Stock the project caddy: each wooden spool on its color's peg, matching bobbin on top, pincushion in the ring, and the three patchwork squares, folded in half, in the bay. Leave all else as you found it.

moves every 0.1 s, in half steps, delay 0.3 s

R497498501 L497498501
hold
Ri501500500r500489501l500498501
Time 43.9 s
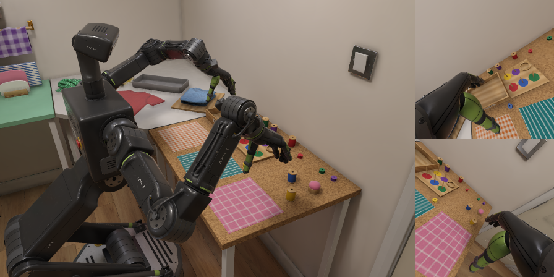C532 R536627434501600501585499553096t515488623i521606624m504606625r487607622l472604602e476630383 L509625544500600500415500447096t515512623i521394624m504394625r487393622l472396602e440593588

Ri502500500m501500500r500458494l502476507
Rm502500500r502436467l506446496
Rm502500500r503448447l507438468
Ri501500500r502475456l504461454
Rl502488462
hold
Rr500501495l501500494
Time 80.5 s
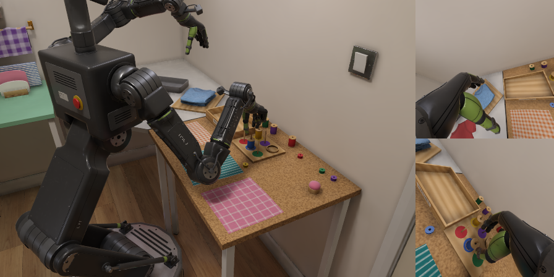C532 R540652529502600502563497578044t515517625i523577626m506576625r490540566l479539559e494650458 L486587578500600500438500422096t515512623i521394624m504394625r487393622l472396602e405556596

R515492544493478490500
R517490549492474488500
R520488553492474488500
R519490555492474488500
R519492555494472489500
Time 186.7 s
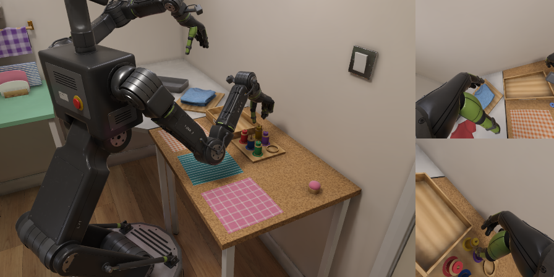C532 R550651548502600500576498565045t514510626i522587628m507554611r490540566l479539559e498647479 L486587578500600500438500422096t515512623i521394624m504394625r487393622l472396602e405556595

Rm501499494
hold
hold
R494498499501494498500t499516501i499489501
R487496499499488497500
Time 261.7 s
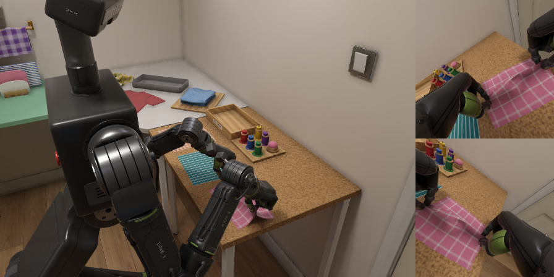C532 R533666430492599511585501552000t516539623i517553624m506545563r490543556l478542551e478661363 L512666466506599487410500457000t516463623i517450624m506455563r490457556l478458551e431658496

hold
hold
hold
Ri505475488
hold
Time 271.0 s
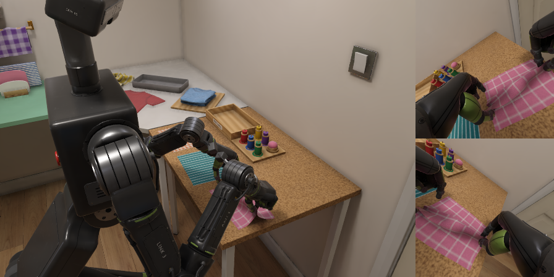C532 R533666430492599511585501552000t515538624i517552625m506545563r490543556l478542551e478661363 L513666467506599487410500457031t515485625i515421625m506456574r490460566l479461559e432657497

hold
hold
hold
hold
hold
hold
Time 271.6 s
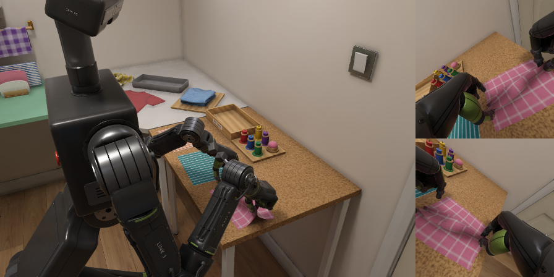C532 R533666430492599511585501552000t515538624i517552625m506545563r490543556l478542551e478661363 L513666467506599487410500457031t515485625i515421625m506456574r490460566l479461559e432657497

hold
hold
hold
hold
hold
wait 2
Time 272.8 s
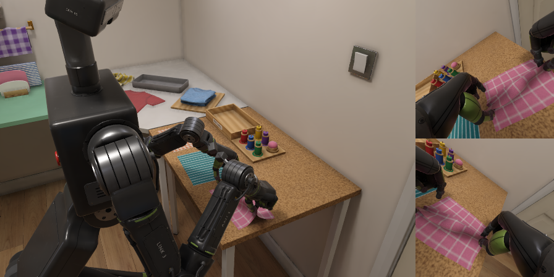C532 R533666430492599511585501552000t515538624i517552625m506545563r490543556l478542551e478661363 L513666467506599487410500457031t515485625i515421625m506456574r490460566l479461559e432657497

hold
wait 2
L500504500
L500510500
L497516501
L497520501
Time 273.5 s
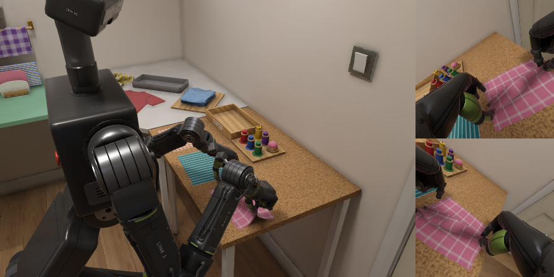C532 R533666430492599511585501552000t515538624i517552625m506545563r490543556l478542551e478661363 L513666467506599487410500457031t515485625i515421625m506456574r490460566l479461559e432657496

L498522499
L498522499
L498518499
L498512499
hold
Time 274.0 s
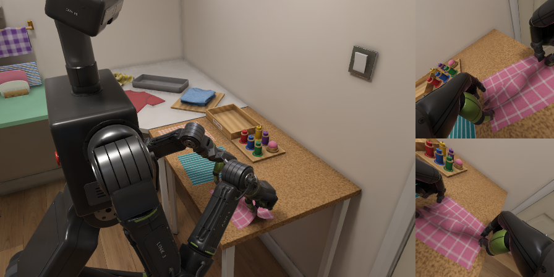C532 R533666430492599511585501552000t515538624i517552625m506545563r490543556l478542551e478661363 L513672467506599487410500457031t515485625i515421625m506456574r490460566l479461559e429658496

L499500502
hold
hold
L498498499
hold
hold
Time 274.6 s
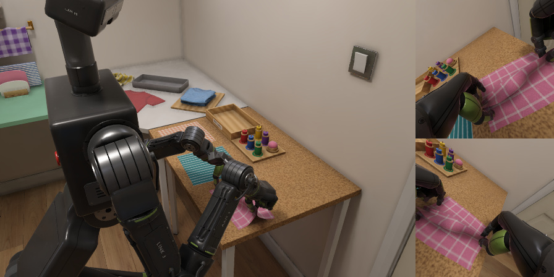C532 R533666430492599511585501552000t515538624i517552625m506545563r490543556l478542551e478661363 L513674467506599487410500457031t515485625i515421625m506456574r490460566l479461559e428659496

hold
L498502499
L498504499
L500506500
L500506500
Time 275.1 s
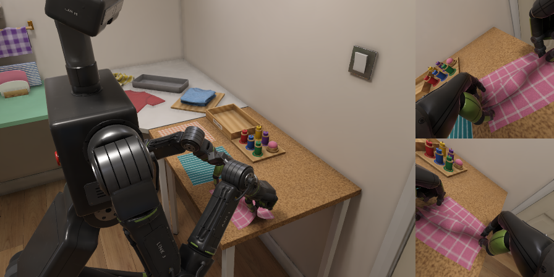C532 R533666430492599511585501552000t515538624i517552625m506545563r490543556l478542551e478661363 L513674467506599487410500457031t515485625i515421625m506456574r490460566l479461559e427659496

L498506499
hold
hold
hold
hold
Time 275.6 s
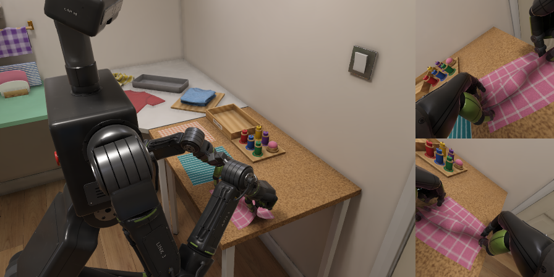C532 R532666430492599511585501552000t515538624i517552625m506545563r490543556l478542551e478661363 L513674467506599487410500457032t515485624i515422625m506456574r490460566l479461559e427659496

Lt500499499i501500500
Lt500505499i501493500
Lt500520500i501479500
Lt500528499i501471498
Lt501525497i502471496
L500506500t500509498i501483495
Lt500502500i501494498
Li500500499
L498502499t500498501i499507503
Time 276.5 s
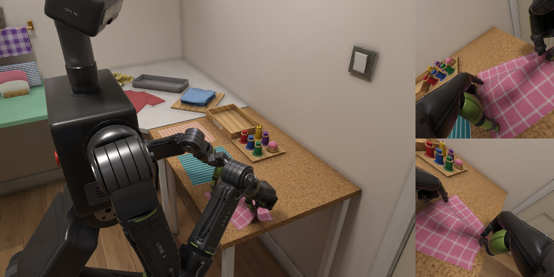C532 R533666430492599511585501552000t515538624i517552625m506545563r490543556l478542551e478661362 L513675467506599487410500457074t516512623i517391622m506456574r490460566l479461559e427659496

L498504499t499497501i498508503
Li498508503
Lt500496501i499508502
Lt500487503i500510503r500500499
Lt500476504i500520504m500500497r500500497l501499498
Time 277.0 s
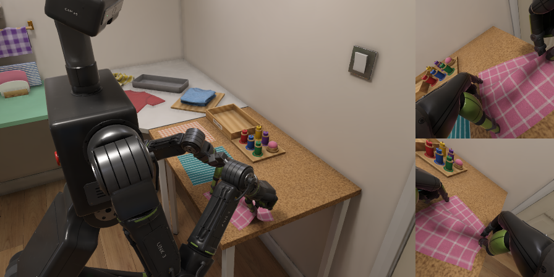C532 R533666430492599511585501552000t515538624i517552625m506545563r490543556l478542551e478661363 L514675467506599487410500457072t515512623i516393623m506456574r490460566l479461559e427659496

Lt500470503i500525505
Lt500480501i500516503m500500497r500500497l501500497
Lt500491500i500505501m500500497r500500497l501500498
L497510501t500500499i500498499m500500497l500500498
L497508501t500503499i500495499m500500497r500500497l500500498
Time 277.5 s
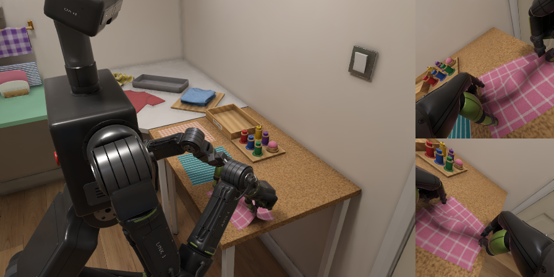C532 R532666430492599511585501552000t515538624i517552625m506545563r490543556l478542551e478661362 L513674466507599487410501457046t515494626i515410628m506456571r490460563l479460557e427659496

Lt500504500i500494499m500500497l500500498
L496506500t500504500i500493499r500499499l500499498
Lm500500501l500499500
Lt499504499i499494498r500499502l500500501
Li500496499m500501503l500501502
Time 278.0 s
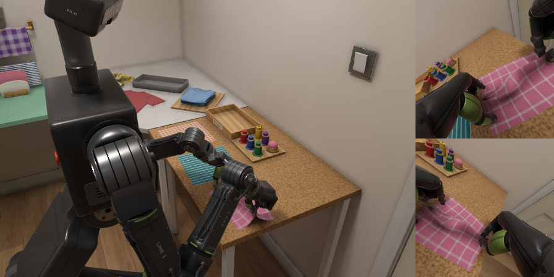C532 R532666430492599511585501552000t515538624i517552625m506545563r490543556l478542551e478661362 L513674467507599487410501457048t516495626i515408628m507456567r490460560l479460554e427659496

Li500495499m500501503r500500503l501501502
Lt500503500l501500502
Lt500502500m500500502r500500502
Ll500500502
Lm500500502r500500501
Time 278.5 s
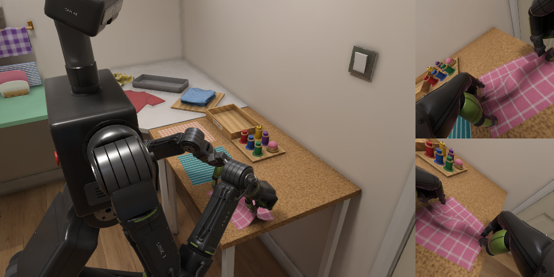C532 R532666430492599511585501552000t515538624i517552625m506545563r490543556l478542551e478661363 L513675467507599487410501457053t515498625i515405627m506457570r490459563l479461556e427659496

hold
hold
Lr500501501
hold
hold
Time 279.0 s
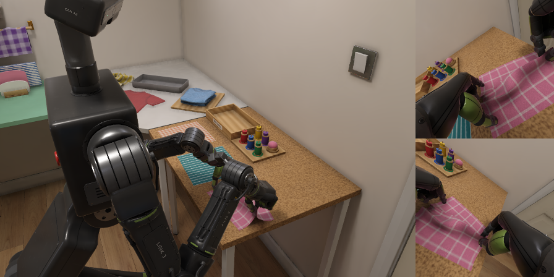C532 R533666430492599511585501552000t515538624i517552625m506545563r490543556l478542551e478661363 L513675467506599487410500457054t515499625i515403626m506457573r490459564l479461558e427659496

hold
hold
hold
hold
hold
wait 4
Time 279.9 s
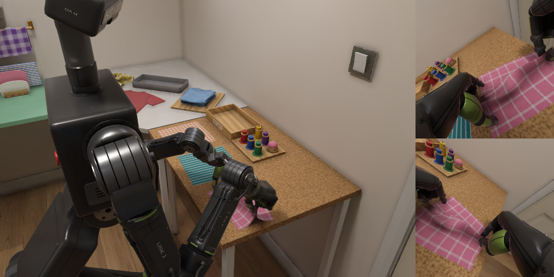C532 R533666430492599511585501552000t515538624i517552625m506545563r490543556l478542551e478661363 L513675467506599487410500457054t515499625i515403626m506457573r490460565l479461558e427659496

hold
hold
hold
hold
hold
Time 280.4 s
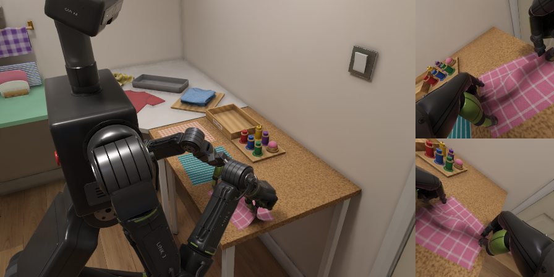C532 R533666430492599511585501552000t515538624i517553625m506545563r490543556l478542551e478661363 L513675467506599487410500457054t515499625i515403626m506457573r490460565l479461558e427659496

hold
hold
hold
hold
hold
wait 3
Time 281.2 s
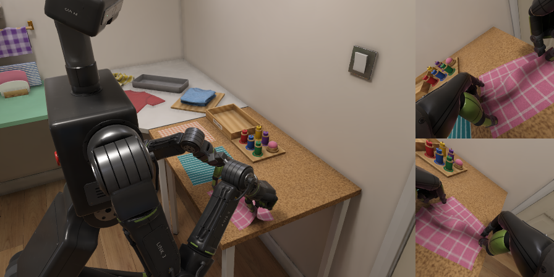C532 R533666430492599511585501552000t515539624i517553625m506545563r490543556l478542551e478661363 L513675467506599487410500457054t515499625i515403626m506457573r490460565l479461558e427659496

hold
hold
hold
hold
hold
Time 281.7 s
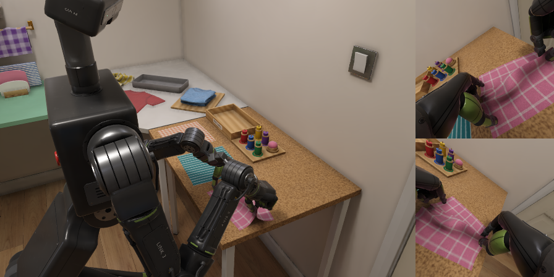C532 R533666430492599511585501552000t515539624i517553625m506545563r490543556l478542551e478661363 L513675467506599487410500457054t515499625i515403626m506457573r490460565l479461558e427659496

hold
hold
hold
hold
hold
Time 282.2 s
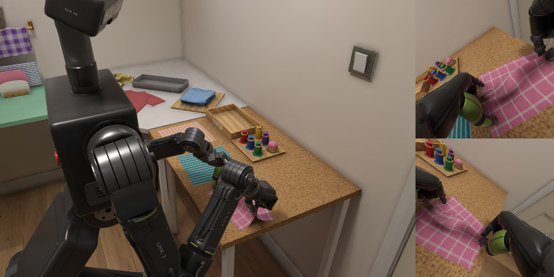C532 R533666430492599511585501552000t515539624i517553625m506545563r490543556l478542551e478661363 L513675467506599487410500457054t515499625i515403626m506457573r490460565l479461558e427659496

hold
hold
hold
hold
hold
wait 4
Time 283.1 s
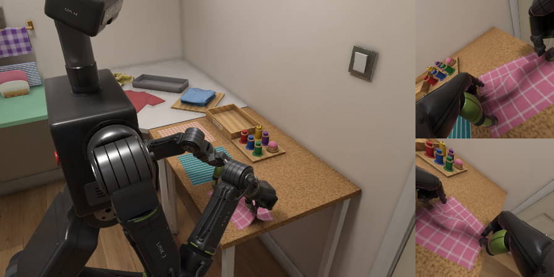C532 R533666430492599511585501552000t515539624i517553625m506545563r490543556l478542551e478661363 L513675467506599487410500457054t515499625i515403626m506457573r490460565l479461558e427659496

hold
hold
hold
hold
hold
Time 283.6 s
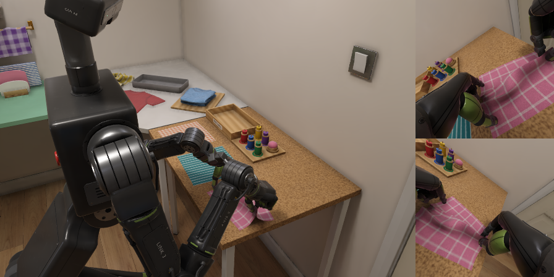C532 R533666430492599511585501552000t515539624i517553625m506545563r490543556l478542551e478661363 L513675467506599487410500457054t515499625i515403626m506457573r490460565l479461558e427659496

hold
hold
hold
hold
hold
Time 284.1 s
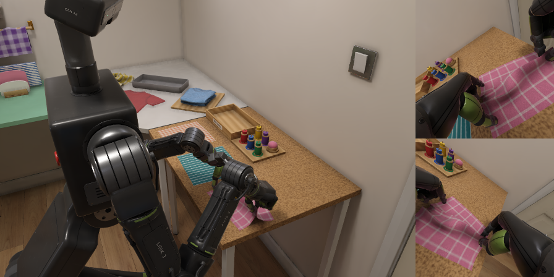C532 R533666430492599511585501552000t515539624i517553625m506545563r490543556l478542551e478661363 L513675467506599487410500457054t515499625i515403626m506457573r490460565l479461558e427659496

hold
hold
hold
hold
hold
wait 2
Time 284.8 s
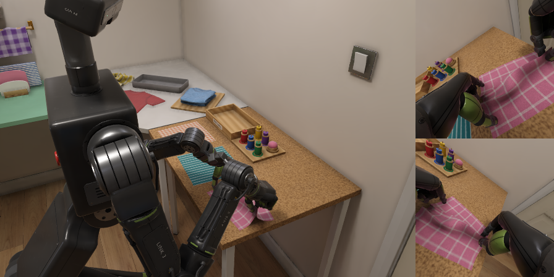C532 R533666430492599511585501552000t515539624i517553625m506545563r490543556l478542551e478661363 L513675467506599487410500457054t515499625i515403626m506457573r490460565l479461558e427659496

hold
hold
hold
hold
hold
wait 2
